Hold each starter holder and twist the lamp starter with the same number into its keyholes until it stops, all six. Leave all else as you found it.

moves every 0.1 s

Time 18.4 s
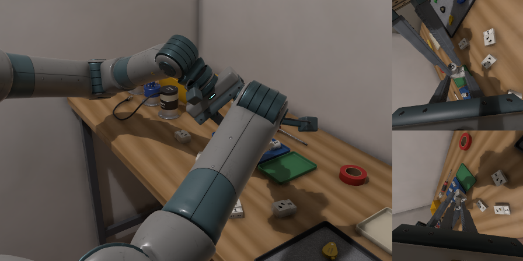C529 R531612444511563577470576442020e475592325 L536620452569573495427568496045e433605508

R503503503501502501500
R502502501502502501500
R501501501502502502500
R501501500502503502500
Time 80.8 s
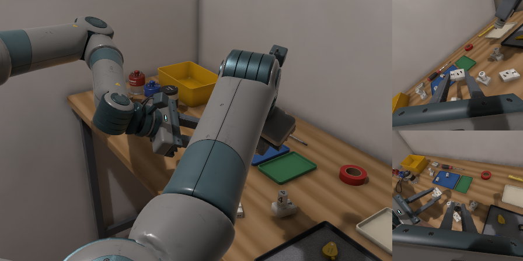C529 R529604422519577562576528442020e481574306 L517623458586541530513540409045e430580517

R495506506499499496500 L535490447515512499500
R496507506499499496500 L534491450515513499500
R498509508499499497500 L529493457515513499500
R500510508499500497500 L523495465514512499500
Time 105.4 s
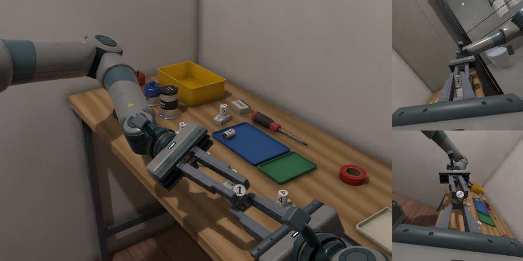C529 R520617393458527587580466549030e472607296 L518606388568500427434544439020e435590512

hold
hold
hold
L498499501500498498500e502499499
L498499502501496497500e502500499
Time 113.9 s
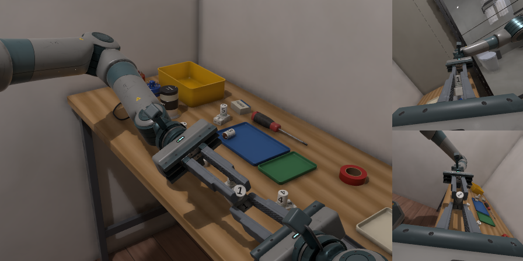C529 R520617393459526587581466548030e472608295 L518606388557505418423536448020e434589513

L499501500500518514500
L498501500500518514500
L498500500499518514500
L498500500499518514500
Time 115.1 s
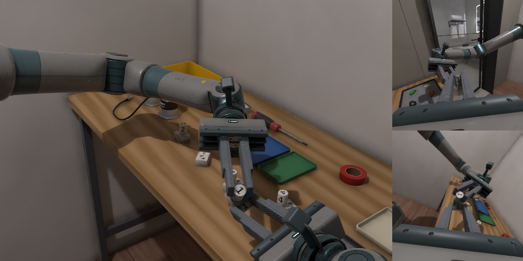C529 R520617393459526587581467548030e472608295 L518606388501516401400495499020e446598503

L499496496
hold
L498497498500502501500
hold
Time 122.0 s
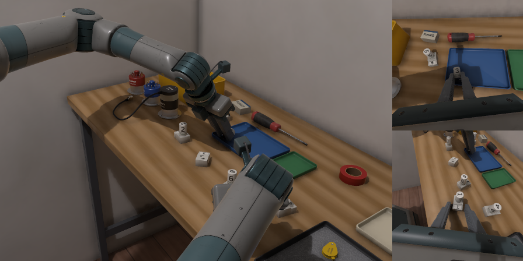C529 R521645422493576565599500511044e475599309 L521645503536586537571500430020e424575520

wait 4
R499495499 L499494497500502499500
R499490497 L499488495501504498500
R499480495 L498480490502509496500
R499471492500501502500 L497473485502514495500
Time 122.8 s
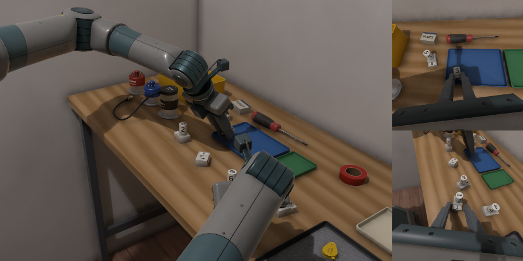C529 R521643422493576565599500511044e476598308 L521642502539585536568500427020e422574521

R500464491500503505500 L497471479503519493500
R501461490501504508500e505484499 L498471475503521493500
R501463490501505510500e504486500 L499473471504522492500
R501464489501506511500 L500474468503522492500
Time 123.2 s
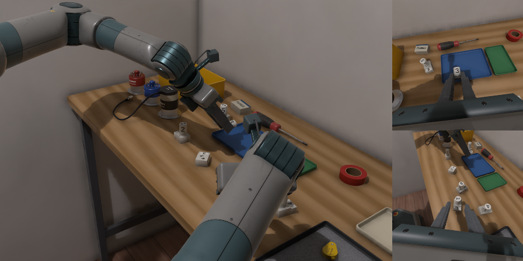C529 R521632419491575565600506507044e478593307 L521634495552580530552498415020e415571524

R502466488501507512500 L500474463503522492500
R502467488501507513490 L499474460503522492500
R503468488501507513500 L499475457504522492500
R503468488501507513500 L500475456504522492500
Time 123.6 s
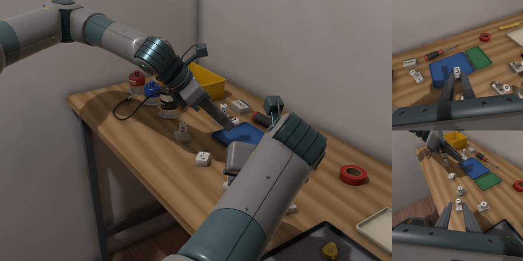C529 R522620415485572567598522499034e479588305 L521625481566573516526498403020e411570525

R503469487501507513500 L500476454503522492500
R503469487501507513500 L500477452503522492500
R503471487502507513500 L500477450503522492500
R503473488502507513500 L500478449504522492500e508499498
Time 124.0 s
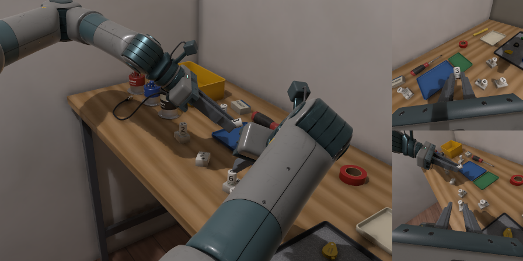C529 R524610411479569570592537491034e480583304 L521617466575566501500501400020e410569525

R504474488501507513500 L501479449504522492500e509499498
R503475488501507513500 L501479449503522492500e510499497
R503477488501507513500 L500480451503522492500e510500497
R503478489501507513500 L500481451503522492500
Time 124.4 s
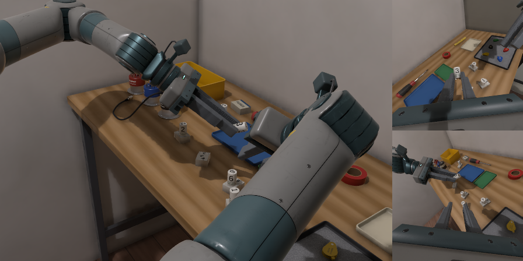C529 R525602407475564573585551484034e480580303 L522610449579559484475507403020e413569524

R503480490501507513500 L500482453503522492500
R502481491501507513500 L501483454503522492500
R502484492501507513500 L500484457504522492500
R501485493502507513500 L500486459504522492500
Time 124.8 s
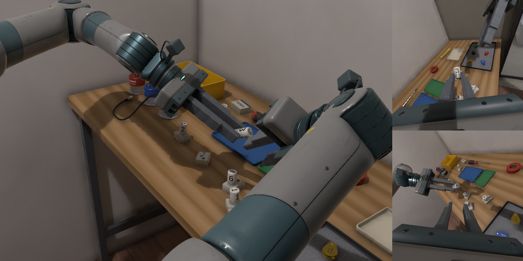C529 R527595404472559576574564478034e481578302 L522605433577553466452514413020e417569523

R501488494502507513500 L500487463504522492500
R500490495501507513500 L500489467503522492500
R499492497501507513500 L500490470503522492500
R498494500501506512500 L500491474503522492500
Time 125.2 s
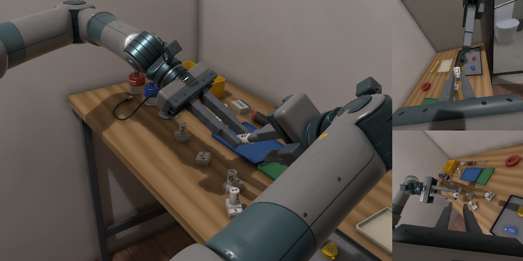C529 R527592403469553579561574473034e481578301 L522602422571548449434523429020e420570522

R497498504501505510500 L499492478503521493500
R496501507501504507500 L499494483503519493500e507496498
R495503508501503504500 L499495489502514494500e506494498
R495503507 L499496493501509496500e505495498
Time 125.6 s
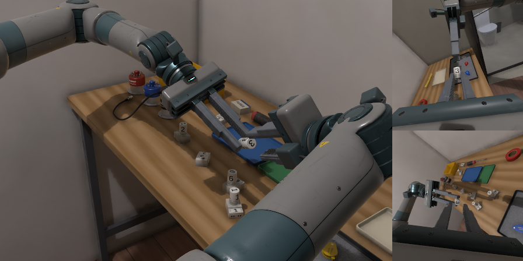C529 R527592405469549581552580471034e480580302 L523600416562545435422530446020e422568521

R496502504 L499497496501505498500e503498499
Le503500499
R498499500500500500500
hold
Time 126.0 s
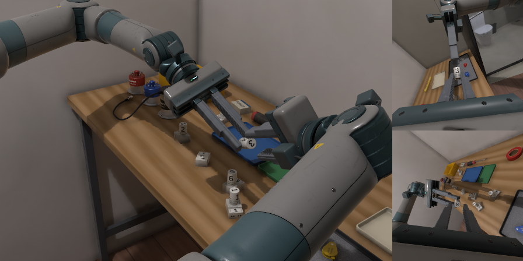C529 R526593406469549581552581471034e480581302 L523599415560544433420532450020e423568521

hold
hold
hold
L498500498
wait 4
R498501501
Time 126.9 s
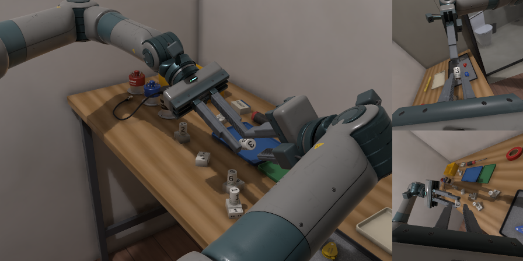C529 R526593406469549581551581471034e480581302 L522600415560544433420532450020e423568521

R496503504500500501496
R494506508
R493507512
R493508513
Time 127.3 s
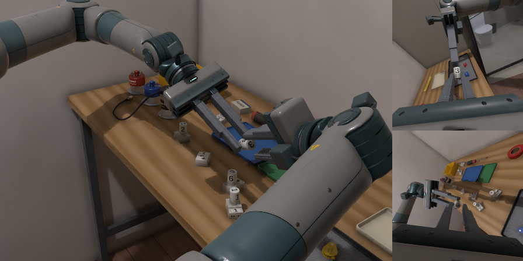C529 R525595409468549581551581471030e480582303 L522600415560544433420532450020e423568521

R493507512
R495505509
R496503506
hold
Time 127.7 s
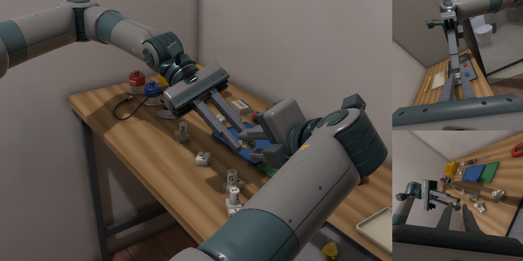C529 R523597413468549581551581471030e480583306 L522600415560544433420532450020e423568521

hold
hold
R498499499500500500471
hold
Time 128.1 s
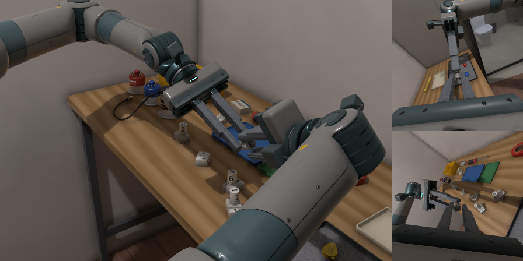C529 R523597413468549581551581471028e480583306 L522600415560544433420532450020e423568521

hold
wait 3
L499499499500500500513
hold
hold
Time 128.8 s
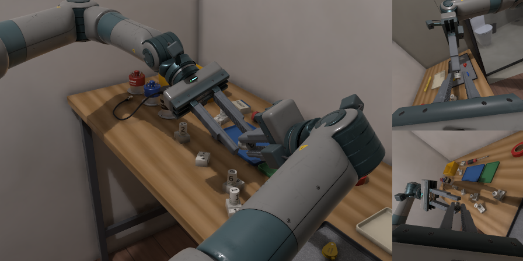C529 R523597413468549581551581471020e480583306 L523600415560544433420532450033e423568521

hold
L498499500
L496499503
L494501509500499500527
L491506517500496501500
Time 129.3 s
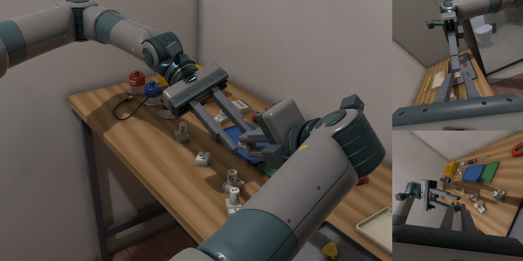C529 R523597413468549581551581471020e480583306 L522600416560544433420532450042e422568522

L491513525500492503500
L493522530501487505500
L495529534501483507500
L495535538501479508500
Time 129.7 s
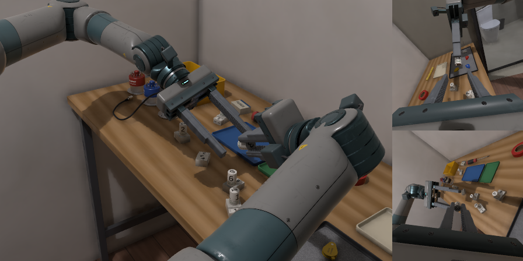C529 R523597413468549581551581471020e480583306 L520606426565548441425529440060e414568524

L493537544500478508500
L489538549499477508500
L484537554498478508500
L479535556496478507500
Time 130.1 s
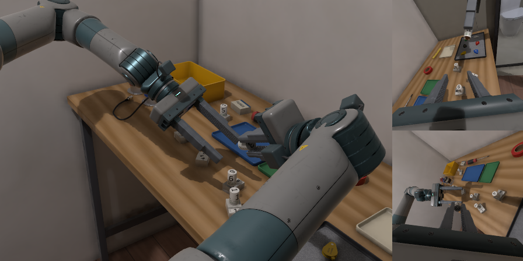C529 R523597413468549581551581471020e480583306 L518618440573553457439522424060e405569526

L476533558494479506500
L472530558492479505500
L469526555491480505500
L467522551491480505500
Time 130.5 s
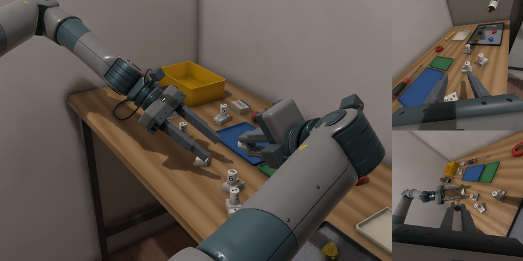C529 R523597413468549581551581471020e480583306 L510629460578556472458512410060e391565528

L469517542491482504500e464495501
L475512531493485503500
L483507519495490501500
L491503509
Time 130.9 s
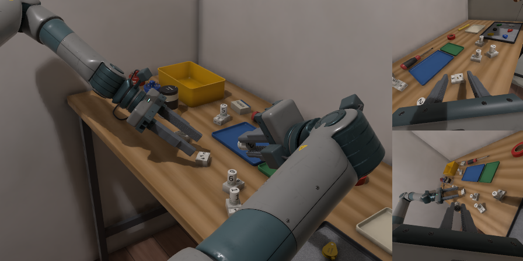C529 R523597413468549581551581471020e480584306 L500635474580557482478501402060e380563528

hold
R499499499
hold
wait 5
R499499499500499499500 L501502499
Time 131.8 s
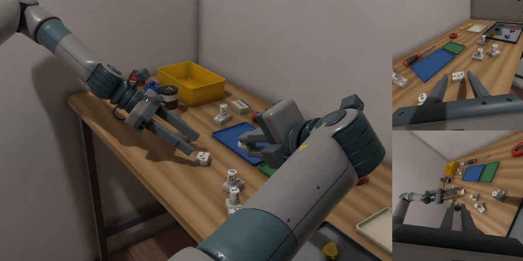C529 R523597413468549581551581471020e480584306 L499636475580557483480500402060e379563528

R499499499500498497500 L503505499500501501500
R498499499500497495500 L506512498
R498499500499495493500 L508516498500501501500
R498498500498494491500 L507518497500501500500
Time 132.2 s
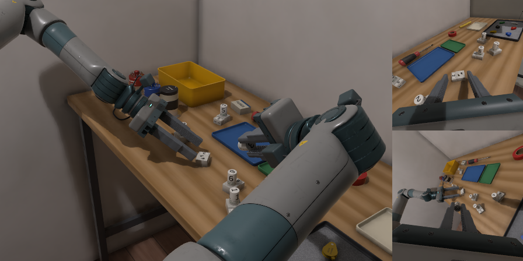C529 R523598413468551580556578473020e480583307 L501640475580558482478500402060e382564528

R498498500498493490500 L506516498
R497499500498493489500 L504511498e503519499
R497499500498493489500 L502507497500501500460e503515499
R498499500498494489500 L501503498500500500460e503507500
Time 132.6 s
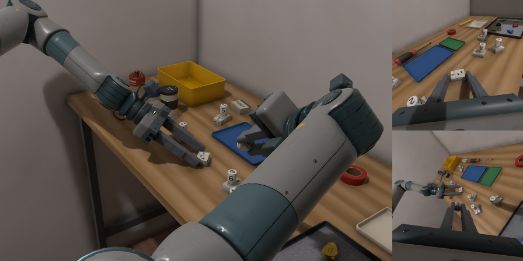C529 R523598413468556576566571476020e480579309 L503644474580558482478500402054e383571528

R498499501498494489500 L499501499500500500460
R498500501497493489500 L498500500500500500490
R498500501497493489500 L499500500500500500490
R497500502497493489500 L499500500500500501490
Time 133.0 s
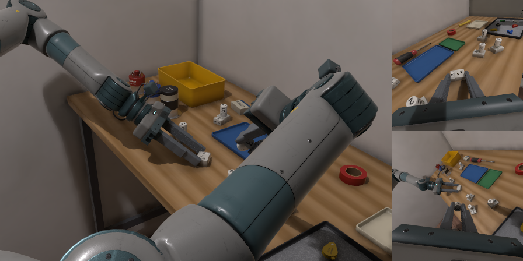C529 R523598414470564571578559480020e480576311 L503644474580557481478500403045e383571528

R497499502498493489500
R497500502498493489500
R498500501498493489500 L499500499
R498500501498493489500 L498497499
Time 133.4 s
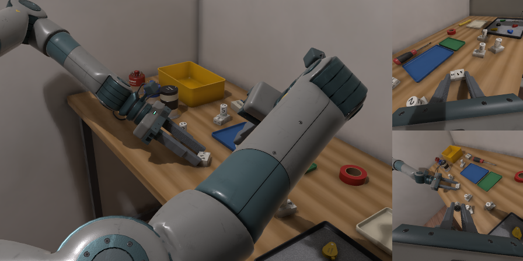C529 R522598415473569567586548485020e480573312 L503644474580558482478500403045e383571528

R498500502498493489500 L498492498501500500500
R497500502498493490500 L499480495503502501500
R497500502498494489500 L500468491506504502500
R497501502498494489500 L503458481510507504500
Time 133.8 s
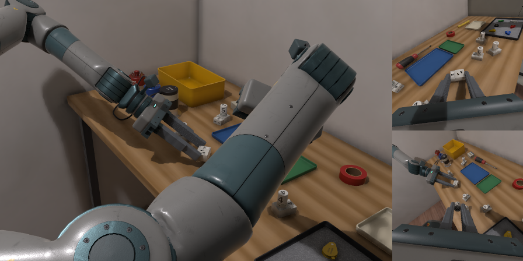C529 R522599416477574563593537491020e480571313 L503638473578560482475503403045e383570528

R497501502498493489500 L506455469513509505500
R497502502498493489500 L511458457515511506500
R498502502498493489500 L516464450516511507500
R498502502498493489500 L520470445516511507500
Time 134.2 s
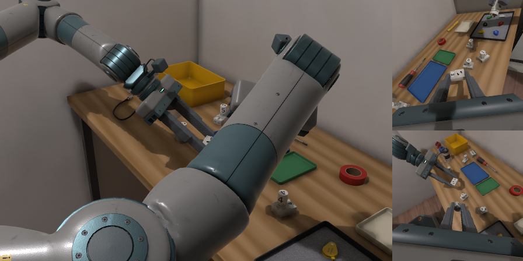C529 R521600417482578560597524498020e481570314 L507625459571568484463517409045e394568528

R498502502498493490500e500497505 L522474442516511507500e587486483
R497503503498493490500 L522479442516511506500
R497504504498494490500 L522482444517511506500
R496506505498495491500 L519486451517511506500
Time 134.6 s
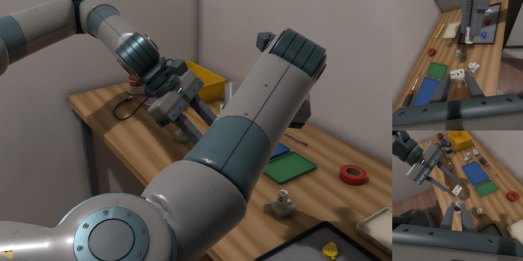C529 R521601418486581557599514505020e480569314 L514619442565575488451529417045e423562521

R497508506499496493500 L516489460516511506500
R497509506499497496500 L510493473512508505500
R497508506 L506496484508505503500
R498505503 L502498493504503502500
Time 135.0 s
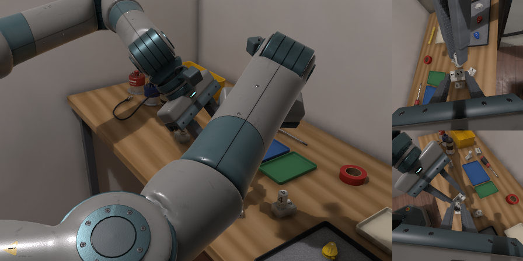C529 R520604421488583555599508508020e480569316 L519616431559581494441538429045e441557512

R498502501
hold
hold
R499502501
R499506504501499500500
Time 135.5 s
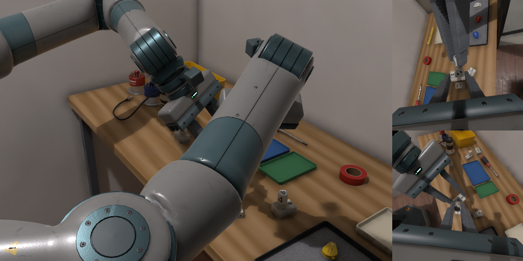C529 R520605421489583555599508508020e480570316 L519616431558581494440538430045e442557511

R498511507501498500500 L499499499
R498512508501497500500
R498511507
R498508506
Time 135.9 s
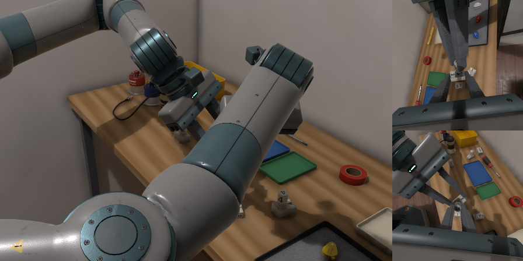C529 R520609424487582555599508511020e480572319 L519616431558581494440538430045e442557511

R498506504500501500500
R498504502499503501500
R498503501499504502500
R498502501499504502500
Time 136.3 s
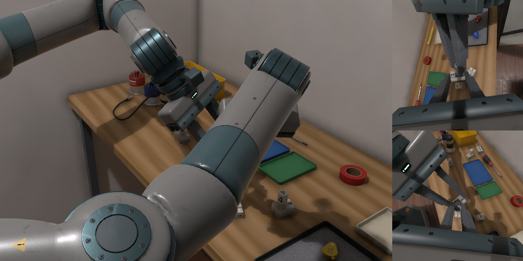C529 R520611425487583555599509509020e479573320 L519616431558581494440538430045e442557511

R498502501500503502500
R498501501500502502500
hold
R498499500500501501500
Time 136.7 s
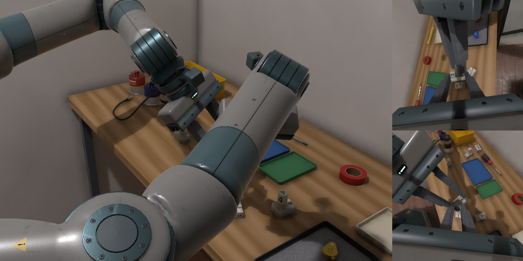C529 R520612426487582555599512506020e479573321 L519616431558581494440538430045e443557511

hold
hold
hold
R499499499500503502500
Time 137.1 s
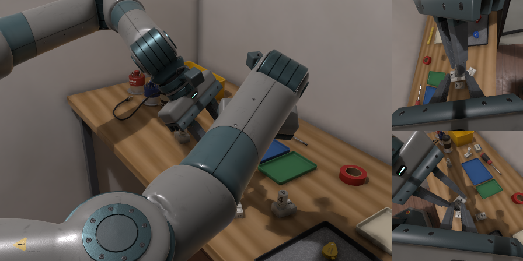C529 R520612426487583555599512505020e479573321 L519616431558581494440538430045e443557511

R499499499499506505500
R499499499498512508500
R498499500498516511500
R498499500497518513500
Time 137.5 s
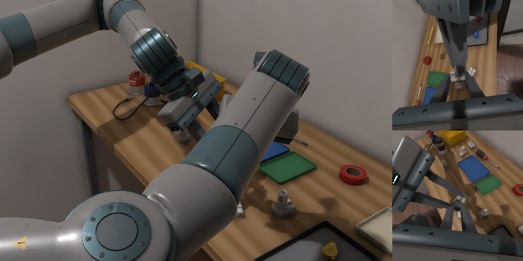C529 R520612426487583555597521490020e479573321 L519616431558581494440538430045e443557511

R498499500497519513500
R499499499497519513500
R499499499498519513500
R499499499498519514500
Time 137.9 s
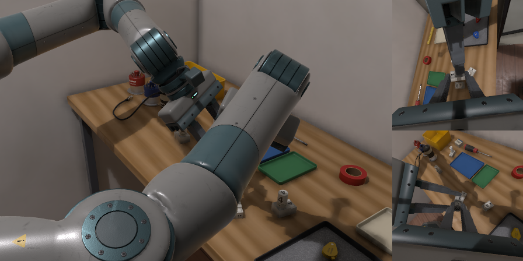C529 R520612426487582555588535468020e479572321 L519616431558581494440538430045e443557511

R498499499497520514500
R498499500497520514500
R498499500497519513500
R498499500498517512500
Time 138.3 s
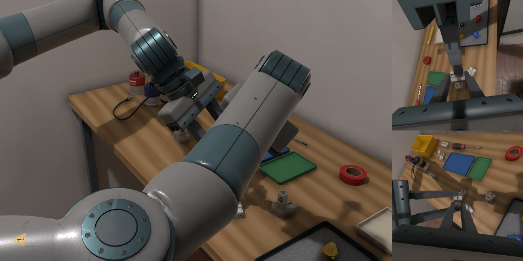C529 R520612426487582555572546448020e479572321 L519616431558581494440538430045e443557511

R499499499498514510500
R499498499499511508500 L499498498
R499497498499509506500
R499497498
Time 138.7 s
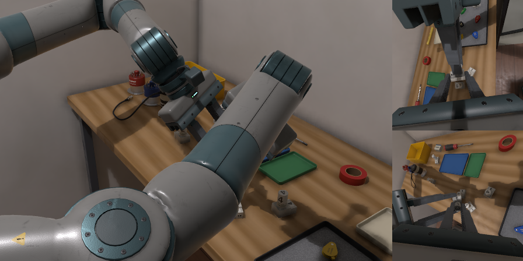C529 R520612425486582555561551439020e479572320 L519616431558581494439538430045e442557511

R499496497500503502500
hold
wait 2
R499497498500499500500
R499497498501497498500
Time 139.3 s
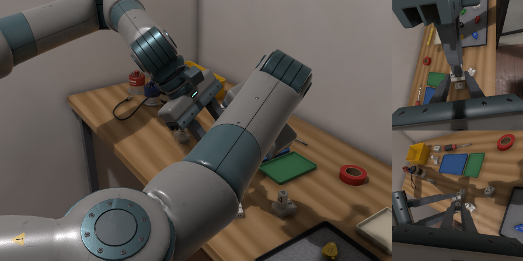C529 R520611425487582555560551439019e480571320 L519616430558581493439538430045e442557511

R498497498502492495500
R498498498502487492500
R498498498503483489500
R498498498503481488500
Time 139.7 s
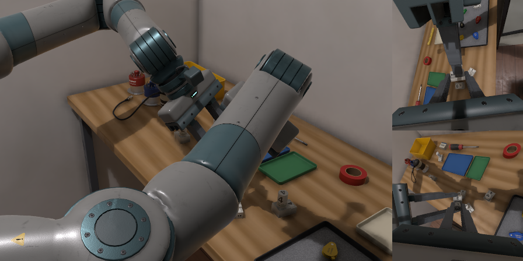C529 R520611425487582555571547447019e480572320 L519616430558581494440538430045e443557511

R498498498503480487500
R498498498503480487500
R498498498503480487500
R498498498503480487500
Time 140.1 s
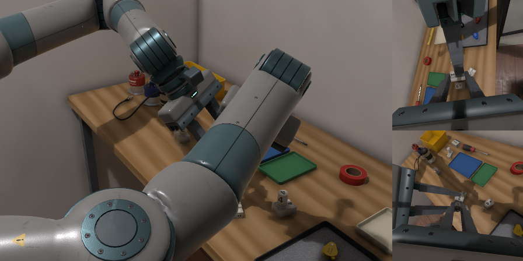C529 R520611425487582555588535469019e479572320 L519616430558581494440538430045e443557511

R498498498503480487500
R498497498503481487500
R499496497503484489500
R499495496503487491500
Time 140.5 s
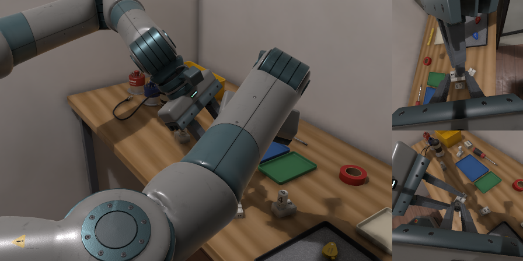C529 R520611425487583555597522489019e479572320 L519615430559581493440538430045e442557511

R500493495502492495500
R500491493501495497500
R501487490502496499500
R502485488502495500500
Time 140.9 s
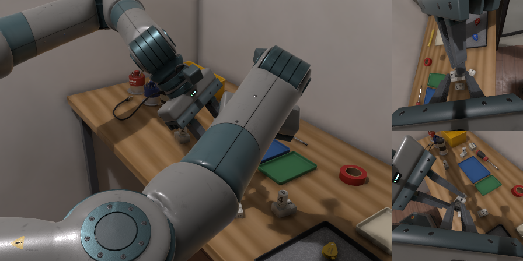C529 R520610424487582555598518496020e480572319 L519614429559580492439538430045e443556511

R503483487503495501500
R503484487503495501500
R500492493
R499497496501498500500
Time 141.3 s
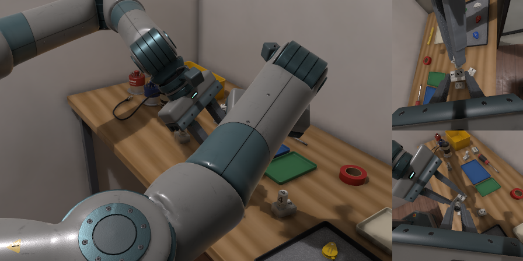C529 R521605421483580557598519501019e480570318 L519616431558581494440538430045e442557511

hold
R498499499
hold
hold
hold
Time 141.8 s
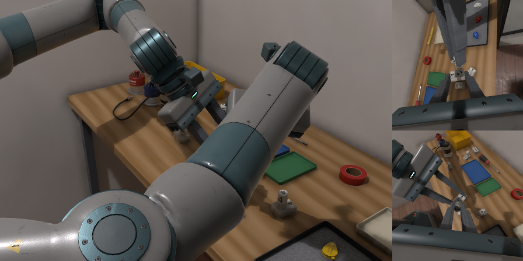C529 R521605421483580557598519502019e480570318 L519616431558581494440538430045e442557511

R499502502
R498505505
R497510508
R497511508500499499500
